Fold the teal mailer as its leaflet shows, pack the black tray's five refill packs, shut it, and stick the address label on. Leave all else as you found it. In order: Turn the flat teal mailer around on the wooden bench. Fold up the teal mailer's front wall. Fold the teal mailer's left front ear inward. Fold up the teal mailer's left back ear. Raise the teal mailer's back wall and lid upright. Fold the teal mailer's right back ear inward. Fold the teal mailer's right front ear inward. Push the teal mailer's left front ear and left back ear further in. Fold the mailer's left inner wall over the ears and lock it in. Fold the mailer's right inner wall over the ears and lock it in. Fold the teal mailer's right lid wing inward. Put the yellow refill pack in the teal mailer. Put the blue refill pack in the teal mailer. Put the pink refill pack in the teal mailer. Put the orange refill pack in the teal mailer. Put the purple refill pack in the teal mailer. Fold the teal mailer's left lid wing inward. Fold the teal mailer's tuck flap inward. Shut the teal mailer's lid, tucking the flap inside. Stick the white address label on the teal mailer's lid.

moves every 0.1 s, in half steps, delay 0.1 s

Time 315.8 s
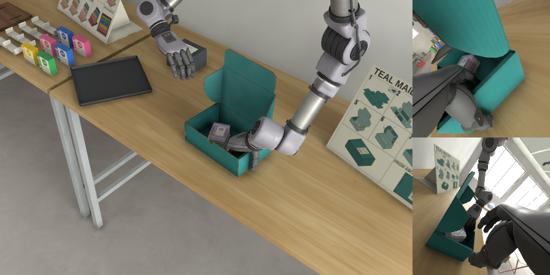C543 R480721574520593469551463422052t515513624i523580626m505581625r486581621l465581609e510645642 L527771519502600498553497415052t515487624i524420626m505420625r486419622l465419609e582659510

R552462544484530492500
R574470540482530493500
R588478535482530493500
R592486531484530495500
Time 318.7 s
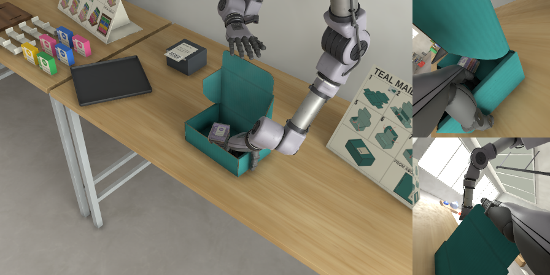C543 R530718566509581442513441420029t555604574i530643597m505653602r480645598l456622585e556628632 L527771519502600497553497415053t515487624i524419625m505419625r486419622l465419609e582659510

R468518469 Li500497500
R466518470
R468526474
R472536476m500501499
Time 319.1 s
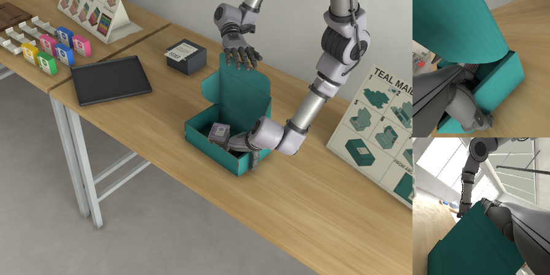C543 R524720560509581442514441420029t555604574i530643597m505654602r480645597l455624583e553635628 L527771519502600497553497415052t515487624i524420625m505420625r486419622l465419609e581659510

R479548481l500499502 Li500497501
R488558487m500500499r500499501
R489554488501500492500m500499500l501497505
R491544492504500492500m500498501 Lm500493502
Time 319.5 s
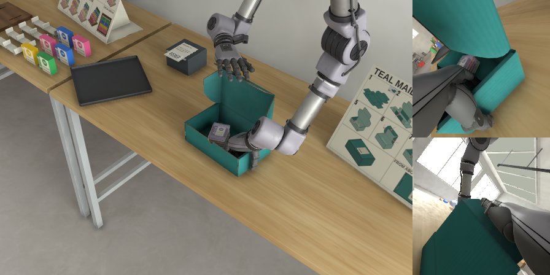C543 R519729555509581442514442420030t555604574i530643597m505655600r480645598l455624583e547643623 L527771519502600498553497415052t515487624i523420626m505420625r486419622l465419609e582659510

R498528501509500488500m500499502
R505512506514500485500l501498503
R507504510516500481500t499500500l500501499
R508504511516502481500l500501499
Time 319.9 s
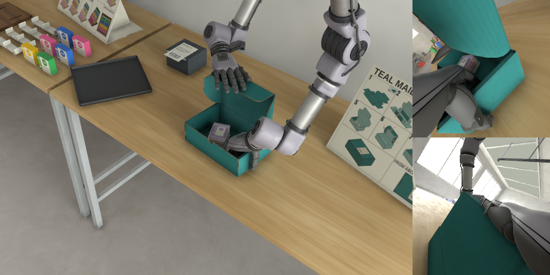C543 R519734555517585450509449415029t555604574i530643597m505654602r480645598l456621587e546644622 L527771519502600498553497415052t515487624i523420626m505420625r486419622l465419609e582659510

R509502508514502482500t501500500
R509502508514500482500t501500500l500500499
R507502510516500481500t501500500
R508502511516500481500 Li500496500
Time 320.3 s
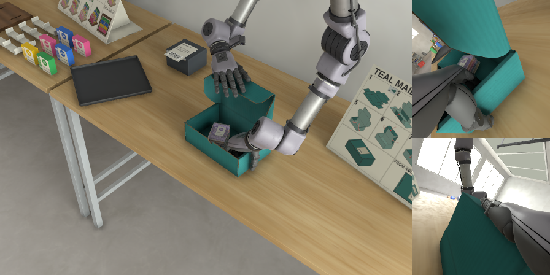C543 R521734557528588461503458409029t555604574i530643597m505654602r480645598l456621587e546643624 L527771519502600498553497415052t515487624i523420626m505420625r486419622l465419609e582659510

R508500511516500481500
R508500511516500481500
R507502510516502481500l500502497 Li500497500
R507502510514502482500l500502496
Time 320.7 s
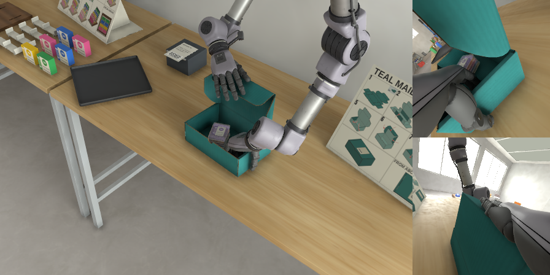C543 R523734559539587471498470405029t556604574i530643597m505654602r480645598l456621588e545643625 L527771519502600498553497415053t515487624i524419625m505419625r486419622l465419609e582659510

R507502510515500484500l500502496
R507502510517500483500l499503495
R506502508514500482500l499503494
R506502508512500486500l499504493
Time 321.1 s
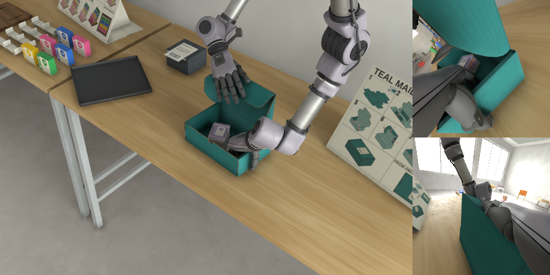C543 R525734561548585480495480402029t556604574i530643597m505654602r480645598l456622586e543643626 L527771519502600497553497415053t515487624i524419625m505419625r486419622l465419609e582659510

R500500503500500500500l499504493
R495496496488502511500l499503493
R492494493480502517500l499503493
R490494493477500522500l499503493
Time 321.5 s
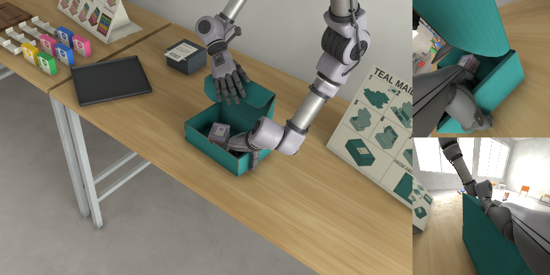C543 R524733561546586478495478403029t556604574i530643597m505654602r480645598l455625582e544643626 L527771519502600497553497415053t515487624i524419625m505419625r486419622l465419609e582659510

R488494491476500525500l499503493
R488494491476500525500l499503493 Li500498500
R488494491476500525500l499502494
R488494491476502525500l500502495
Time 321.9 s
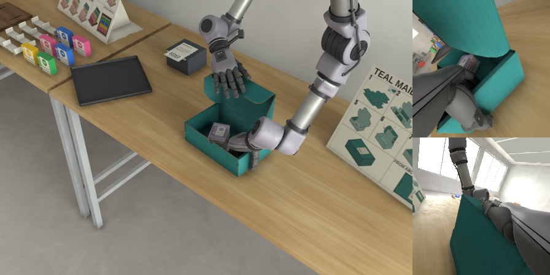C543 R521732558528587460503458409029t556604574i530643597m505654602r480645598l454628577e546642625 L527771519502600497553497415052t515487624i524420625m505420625r486419622l465419609e582659510

R490494490476502525500l500501496
R490492493477500522500l500501497 Li500498501
R484480502481500519500l500500497
R478464514485500516500
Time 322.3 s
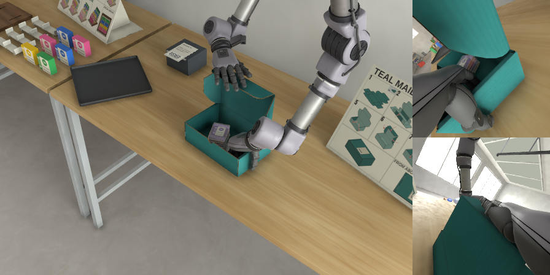C543 R519730556515583447510445417029t556604574i530643597m505654602r480645598l454628577e547642624 L527771519502600497553497415052t515487624i524420625m505420625r486419622l465419609e582659510

R474446532490500510500l501497505
R471432541l501494510
R474438539
R480452530
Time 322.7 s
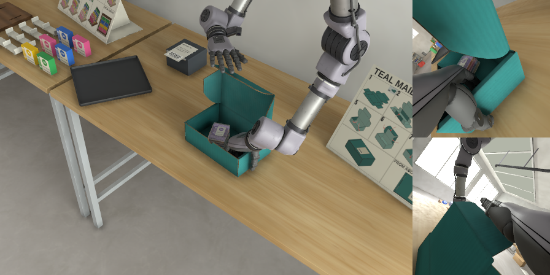C543 R512716563510581442513441420029t556604574i530643597m505654602r480645598l456623584e547634635 L527771519502600498553497415052t515487624i523420626m505420625r486419622l465419609e581659510

R489476515
R496492505
hold
hold
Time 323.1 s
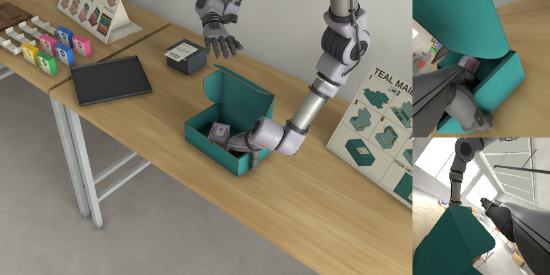C543 R511712565510581442513441420029t556604574i530643597m505654602r480645598l456622585e546632639 L527771519502600498553497415052t515487624i523420626m505420625r486419622l465419609e582659510

Li500498500
Rt510493504i499496505m500497502
Rt523468520i498485515m500487511r501494506l500499502
Rt514438538i497476520m500471519r502485513l501496505 Lm500493502
Rt479416544i497470520m500470516r503470520l502490511
